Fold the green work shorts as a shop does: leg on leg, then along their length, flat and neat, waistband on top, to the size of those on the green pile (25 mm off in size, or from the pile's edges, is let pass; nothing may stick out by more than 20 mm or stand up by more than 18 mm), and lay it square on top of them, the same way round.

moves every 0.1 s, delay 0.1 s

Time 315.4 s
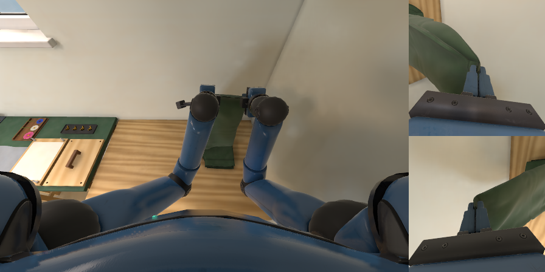C557 R541601364497555584502584445006e548643285 L504601367507555583504416554007e475637285 E500557

hold
hold
hold
hold
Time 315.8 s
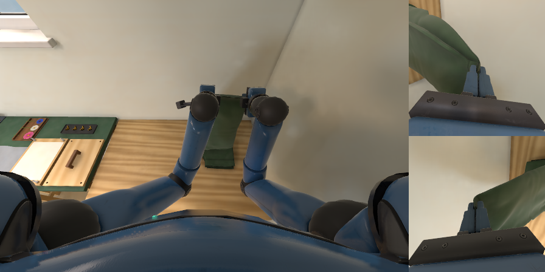C557 R541601364497555584502584445006e548643285 L504601367507555583504416554007e475637285 E500557

hold
hold
hold
hold
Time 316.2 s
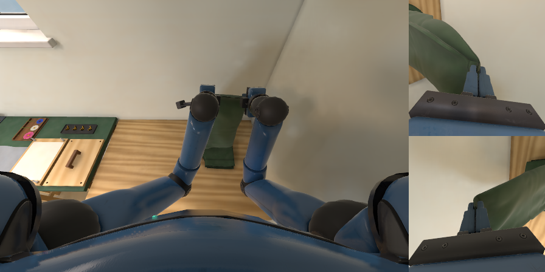C557 R541601364497555584502584445006e548643285 L504601367507555583504416554007e475637285 E500557

hold
hold
hold
hold
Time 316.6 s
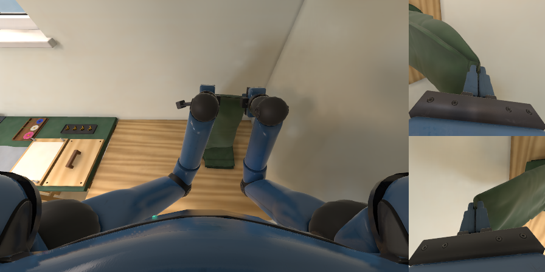C557 R541601364497555584502584445006e548643285 L504601367507555583504416554007e475637285 E500557

hold
hold
hold
hold
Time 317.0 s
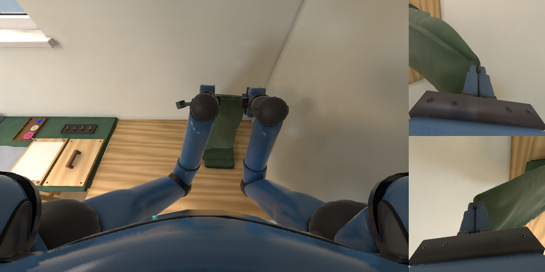C557 R541601364497555584502584445006e548643285 L504601367507555583504416554007e475637285 E500557

hold
hold
hold
hold
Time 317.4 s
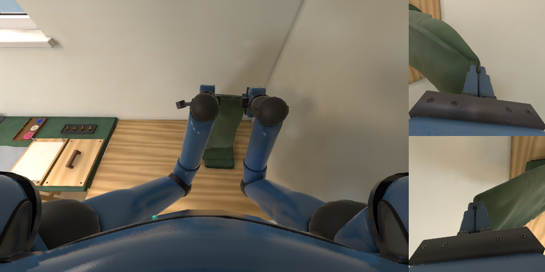C557 R541601364497555584502584445006e548643285 L504601367507555583504416554007e475637285 E500557

hold
hold
hold
hold
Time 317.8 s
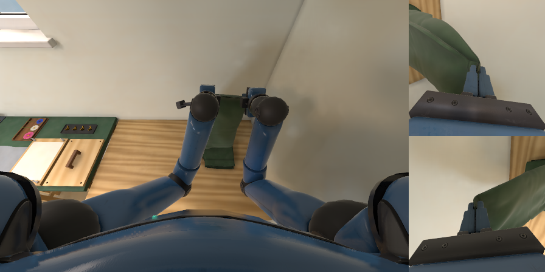C557 R541601364497555584502584445006e548643285 L504601367507555583504416554007e475637285 E500557

hold
hold
hold
hold
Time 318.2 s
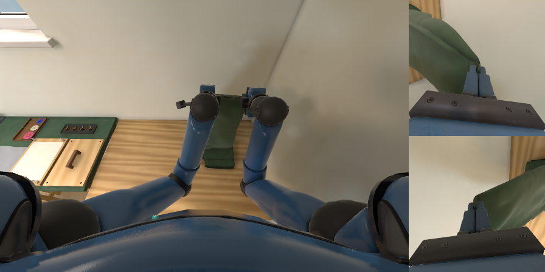C557 R541601364497555584502584445006e548643285 L504601367507555583504416554007e475637285 E500557

hold
hold
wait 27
R500500500500501502500 L499498500500500502500
R499500500500501503500 L498496500500500503500
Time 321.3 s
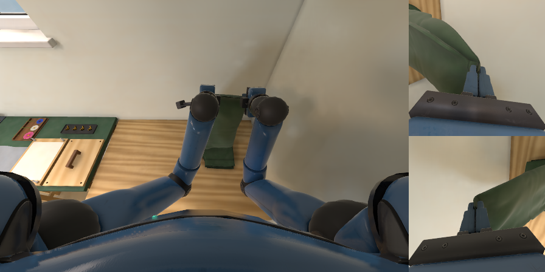C557 R541601364497555584502584445006e548643285 L504601367507555583505416555007e475637285 E500557

R499499500500501504500 L497494500500499503500
R499499500500501504500 L497493499500499504500
R499499500500501504500 L497492499499499504500
R498499499499500504500 L497493500499500504500
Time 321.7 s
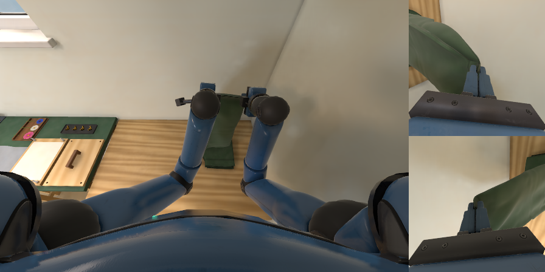C557 R540601364494555583497583445006e548642285 L503598367504556583509417555007e477635288 E500557

R498499499499500503500 L497494500500500504500
R499500500500501503500 L498495499500499504500
hold
R501500500500501501500 L499498499
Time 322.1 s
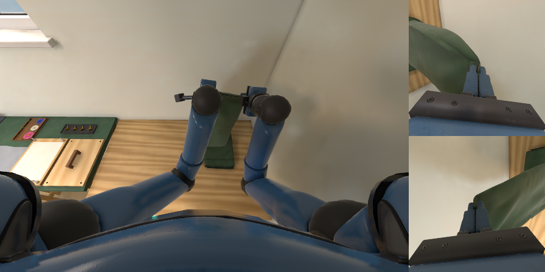C557 R539600364491555583493583444006e548642286 L502596367501557582513418556007e479634289 E500557

hold
hold
hold
hold
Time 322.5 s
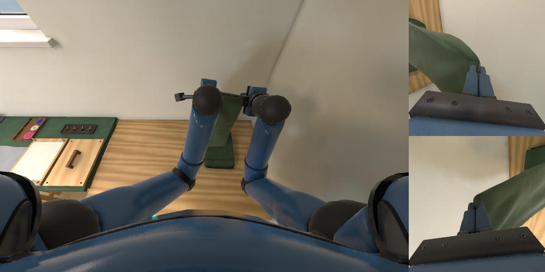C557 R539600364491555583493583444006e548642286 L502596367500557582513418556007e479634289 E500557

B492500500
B478500500
L500498496 B465500500
B461500500
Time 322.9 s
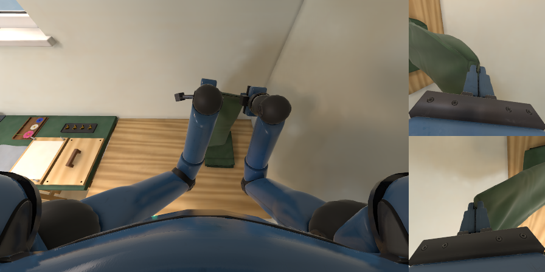C558 R539601363491556582493582443006e548642283 L502597366500557582513419557007e479633286 E500557

B467500500
B481500500
hold
hold
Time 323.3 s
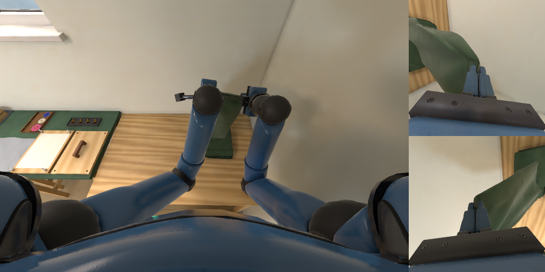C556 R539599365491554584492583445006e548643292 L502595368500556583513418555007e479634295 E500557

hold
hold
hold
hold
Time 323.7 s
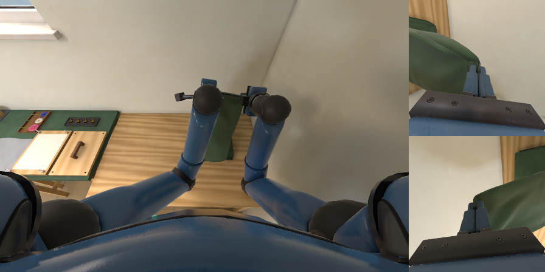C558 R539601363491556582492582443006e548642282 L502597366500558582513419557007e479633285 E500557

hold
hold
hold
R500503507 B500500500
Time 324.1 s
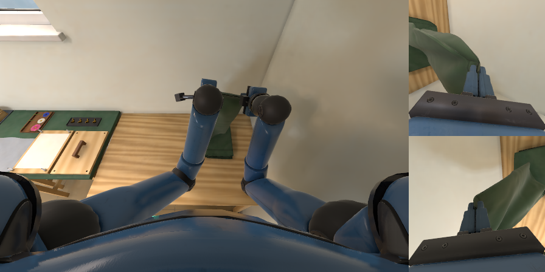C557 R539600364491555583492583444006e548642288 L502596367500556583513418556007e479634291 E500557

R500501503500500500500 L500501503
hold
hold
hold
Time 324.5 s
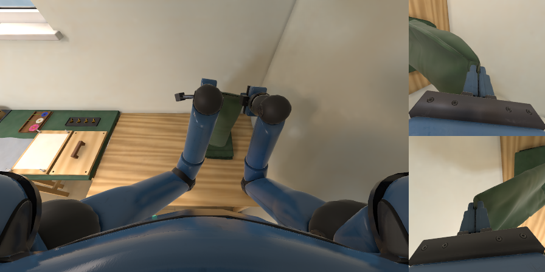C557 R539601364491555583493582444006e548642285 L502597367500557582513419556007e479633288 E500557

hold
hold
hold
hold
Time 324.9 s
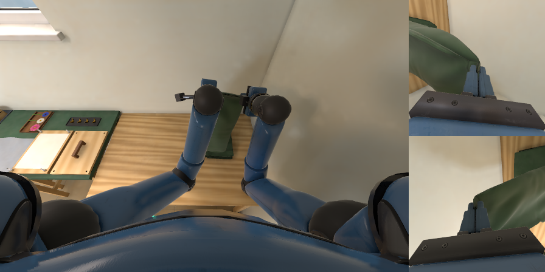C557 R539600364491555583493583444006e548642287 L502596367500557582513418556007e479634290 E500557

hold
hold
hold
hold
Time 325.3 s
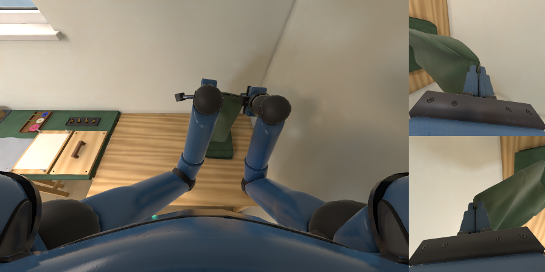C557 R539600364491555583493583444006e548642286 L502596367500557582513418556007e479634289 E500557

hold
hold
hold
hold
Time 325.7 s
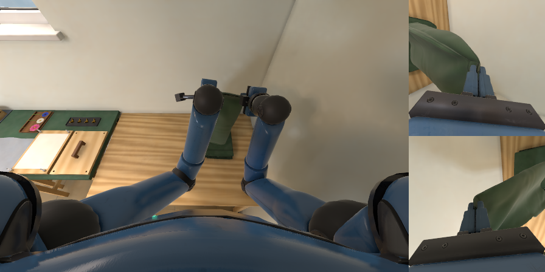C557 R539600364491555583493583444006e548642286 L502596367500557582513418556007e479634289 E500557

hold
hold
hold
hold
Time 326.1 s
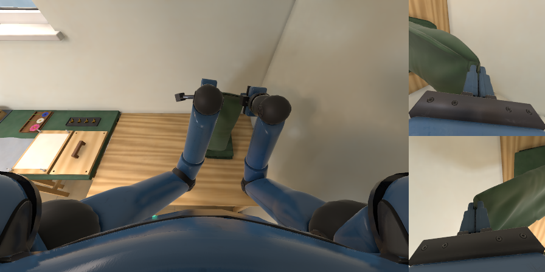C557 R539600364491555583493583444006e548642286 L502596367500557582513418556007e479634289 E500557

hold
hold
hold
hold
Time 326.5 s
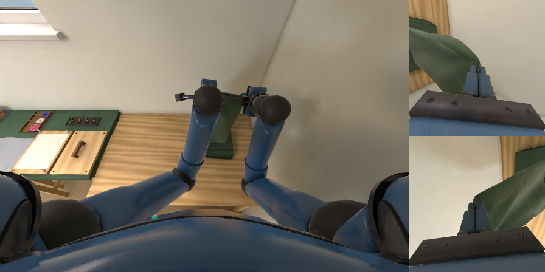C557 R539600364491555583493583444006e548642286 L502596367500557582513418556007e479634289 E500557

hold
hold
hold
hold
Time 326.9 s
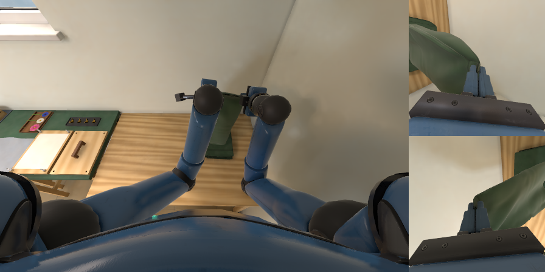C557 R539600364491555583493583444006e548642286 L502596367500557582513418556007e479634289 E500557

hold
hold
hold
hold
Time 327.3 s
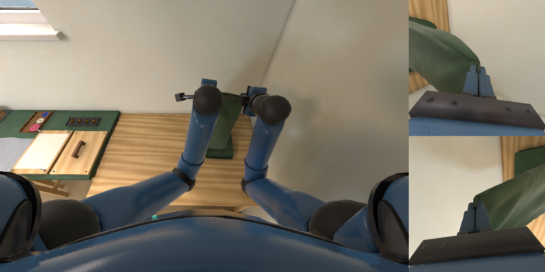C557 R539600364491555583493583444006e548642286 L502596367500557582513418556007e479634289 E500557

hold
hold
hold
hold
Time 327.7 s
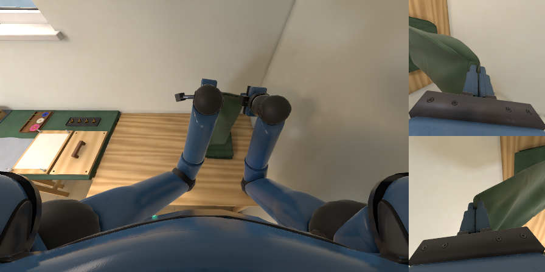C557 R539600364491555583493583444006e548642286 L502596367500557582513418556007e479634289 E500557

hold
hold
hold
hold
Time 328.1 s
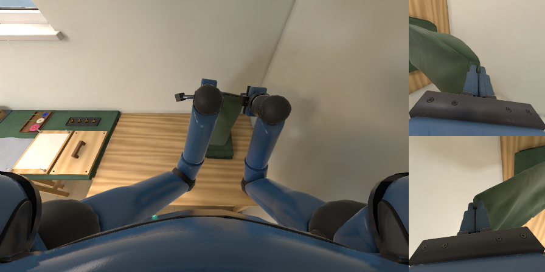C557 R539600364491555583493583444006e548642286 L502596367500557582513418556007e479634289 E500557

hold
hold
hold
hold
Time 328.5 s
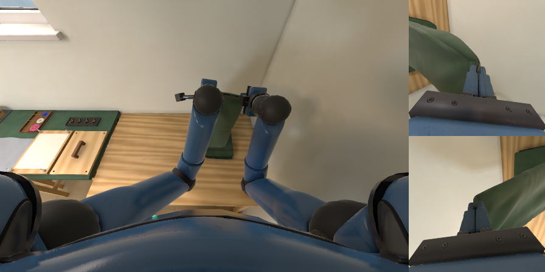C557 R539600364491555583493583444006e548642286 L502596367500557582513418556007e479634289 E500557

hold
hold
hold
hold
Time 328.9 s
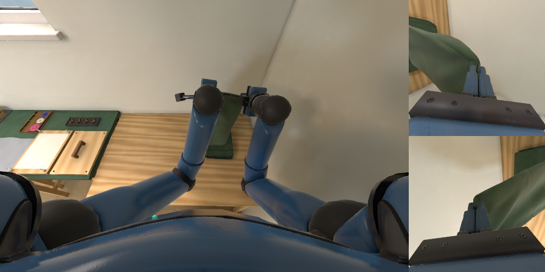C557 R539600364491555583493583444006e548642286 L502596367500557582513418556007e479634289 E500557

hold
hold
hold
hold
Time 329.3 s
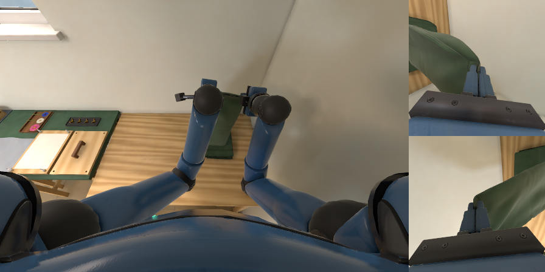C557 R539600364491555583493583444006e548642286 L502596367500557582513418556007e479634289 E500557

hold
hold
hold
hold
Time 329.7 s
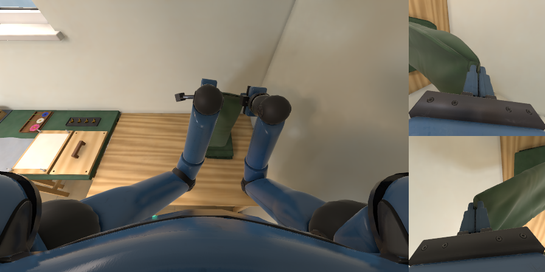C557 R539600364491555583493583444006e548642286 L502596367500557582513418556007e479634289 E500557

hold
hold
hold
hold
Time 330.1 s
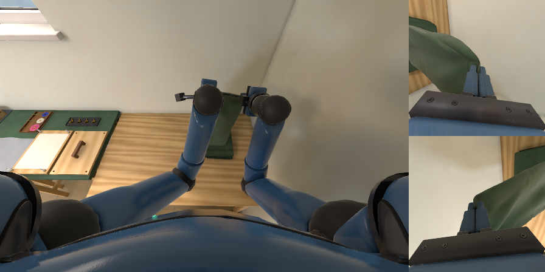C557 R539600364491555583493583444006e548642286 L502596367500557582513418556007e479634289 E500557

hold
hold
hold
hold
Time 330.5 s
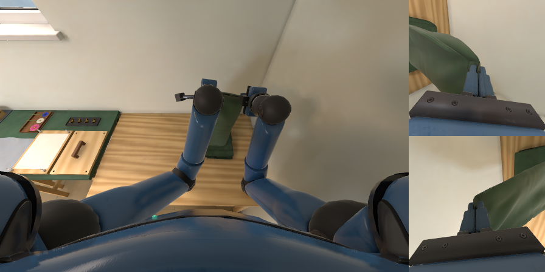C557 R539600364491555583493583444006e548642286 L502596367500557582513418556007e479634289 E500557

hold
hold
hold
hold
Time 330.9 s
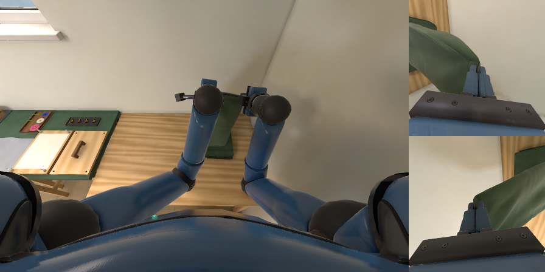C557 R539600364491555583493583444006e548642286 L502596367500557582513418556007e479634289 E500557

hold
hold
hold
hold
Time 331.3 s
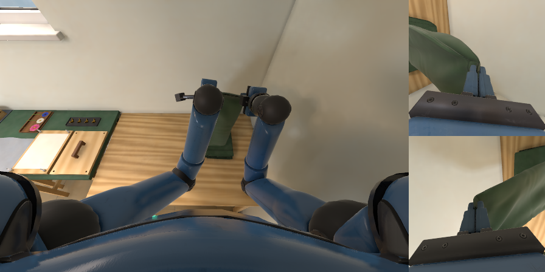C557 R539600364491555583493583444006e548642286 L502596367500557582513418556007e479634289 E500557

hold
hold
hold
hold
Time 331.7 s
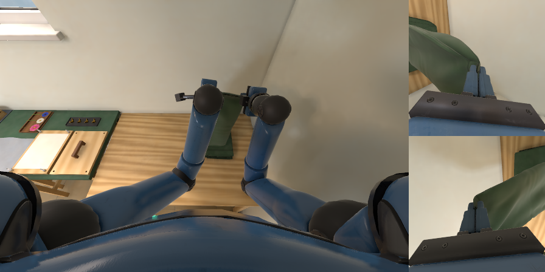C557 R539600364491555583493583444006e548642286 L502596367500557582513418556007e479634289 E500557

hold
hold
hold
hold
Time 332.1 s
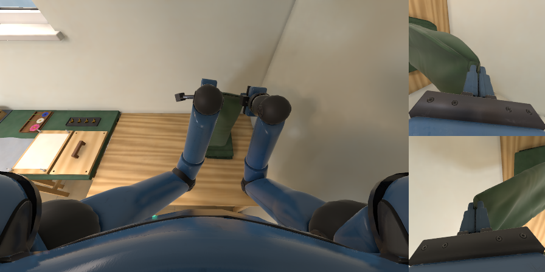C557 R539600364491555583493583444006e548642286 L502596367500557582513418556007e479634289 E500557

hold
hold
hold
hold
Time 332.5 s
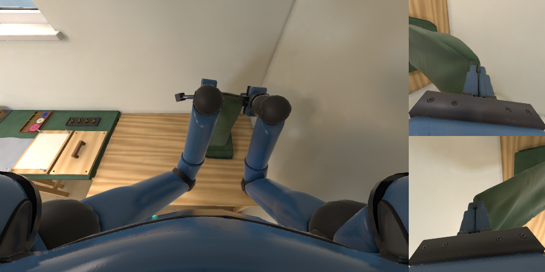C557 R539600364491555583493583444006e548642286 L502596367500557582513418556007e479634289 E500557

hold
hold
hold
hold
hold
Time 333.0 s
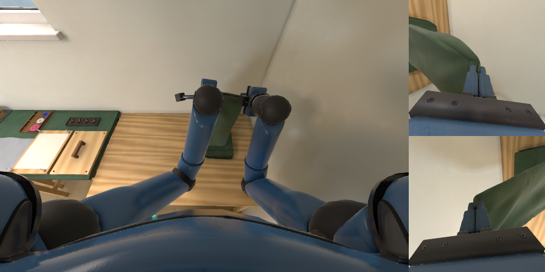C557 R539600364491555583493583444006e548642286 L502596367500557582513418556007e479634289 E500557

hold
hold
hold
hold
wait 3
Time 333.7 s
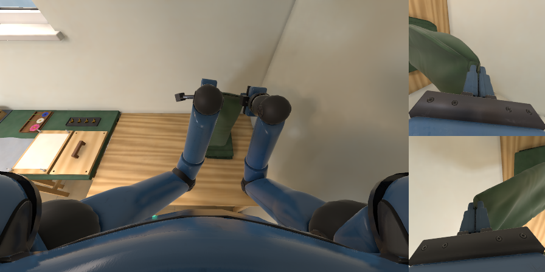C557 R539600364491555583493583444006e548642286 L502596367500557582513418556007e479634289 E500557

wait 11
R500501499 L500500499
R501502498 L500501498
R501502497 L501503497
R501503497 L501503497
R501504497 L501503498
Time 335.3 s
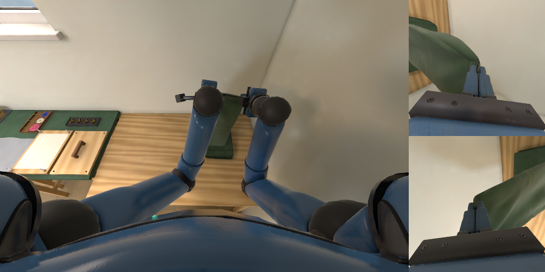C557 R539601363491555583493583444006e549643284 L502598366500557582513418556007e479634288 E500557

R502504498 L501503498
R502505498 L501504498
R501505498499500500500 L501504498
R500505498 L501505498
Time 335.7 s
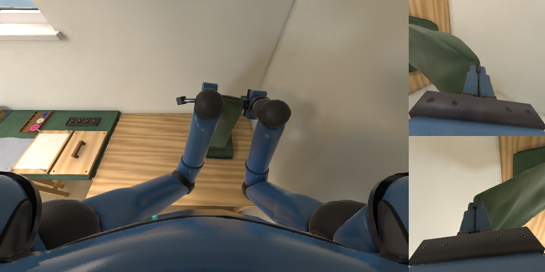C557 R540604362491555583493583444006e549644282 L503599366500557582513418556007e478636286 E500557

R500505499 L500505498
R500505500 L500505499
R500505501 L500505501
R500506502 L500506503499501500500
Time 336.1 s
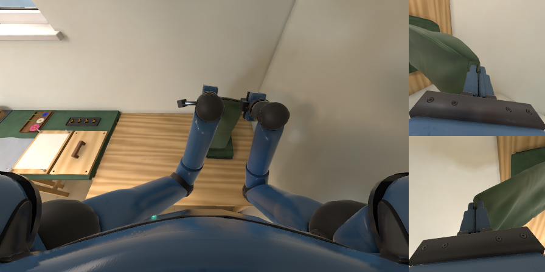C557 R540606363491556582493582443006e550645279 L503602366500557582513418556007e477637285 E500557

R500507504 L500506504
R500507505499500500500 L499507506
R500507506 L499507507
R500507508 L500507507
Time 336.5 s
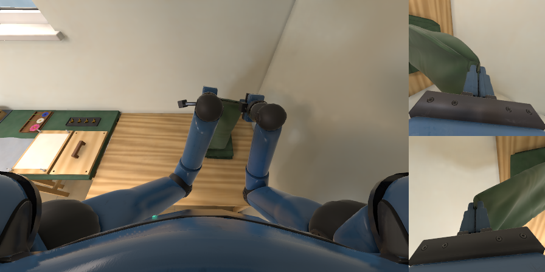C557 R540609365491557582493582443006e550646278 L503605368501558582514419557007e475638285 E500557

R500507508500500499500 L500508507
R500508508 L500508508500500500500
R500508507 L500508508
R500509509499500500500 L500509509499499500500
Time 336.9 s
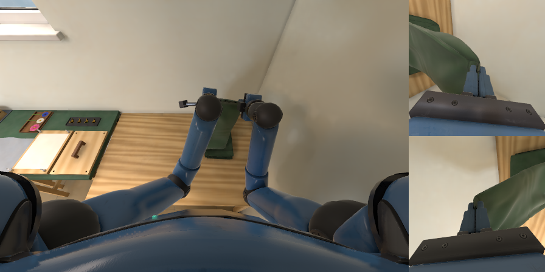C557 R540612368491557582493582442006e550646277 L503609371501558582514419557007e474638284 E500557

R500510510 L500511510
R501512512499500499500 L500512512499500499500
R501514513499500499500 L500514513
R500514514499500500500 L499514514499500500500
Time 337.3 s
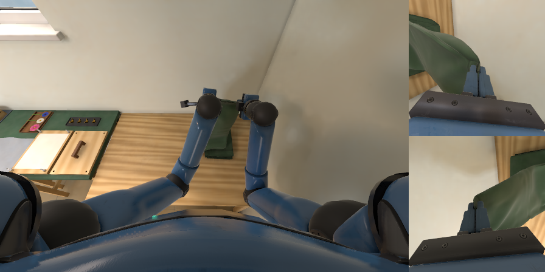C557 R540618374492558581494581441006e550646277 L503614377501559581512420559007e472639285 E500557

R500513514498500500500 L500515514498500500500
R500512514 L500513514
R500512513499500499500 L500512512499500500500
R501509510499500499500 L500510509499500500500
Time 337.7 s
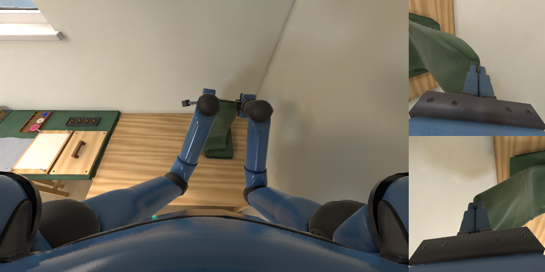C557 R540624379492560579494579439006e550646278 L503620383501561579512421560007e471638286 E500557

R500506507 L500507507499500499500
R500503503 L500503504
R500501500500500500500
hold
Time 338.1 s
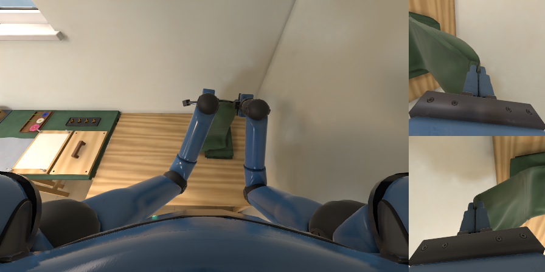C557 R540627383492561579495579438006e550646278 L503624386501562578512422562007e471638287 E500557

hold
hold
hold
hold
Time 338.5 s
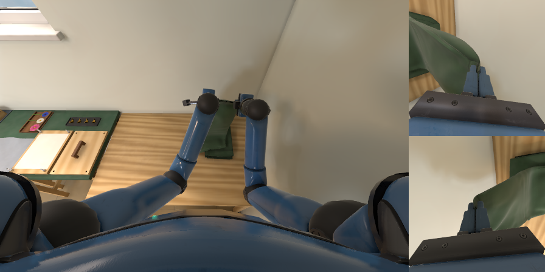C557 R540627383492561579495579438006e550646278 L503624386501562578512422562007e471638287 E500557

hold
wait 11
R500499503 L500499503
R500499506499500500500 L500499507499500501500
R500499509 L500499509
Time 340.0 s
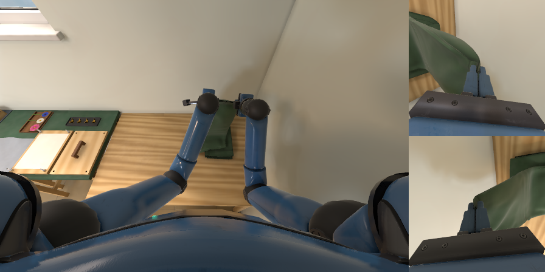C557 R540627383492561579495579438006e550646279 L503624387501562578512422562007e471638288 E500557

R500499511 L500499511
R500499512 L500499513
R500499512499500500500 L500498513499500500500
R500498513 L499499513
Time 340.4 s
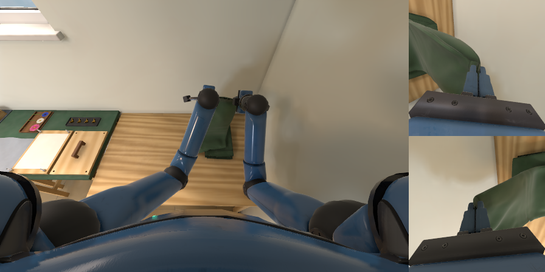C557 R540627388492562578495578437006e550644283 L503623392501563578512423562007e472635291 E500557

R500498513 L499498514
R500499513 L500499513
R501499513499500500500 L500498513500500501500
R501499511 L500498512499500501500
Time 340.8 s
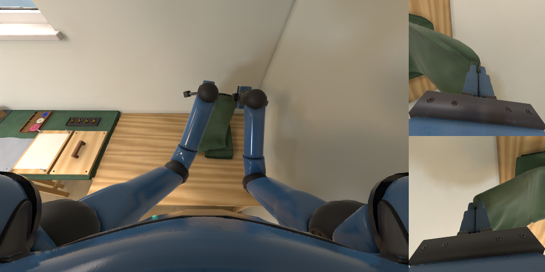C557 R540627395492563577495577436006e550641289 L503623399501564577512424563007e473632296 E500557

R500498510 L500498510
R500499508 L499499508
R500499505500500500500 L499499506
R500499502 L500498503500500500500
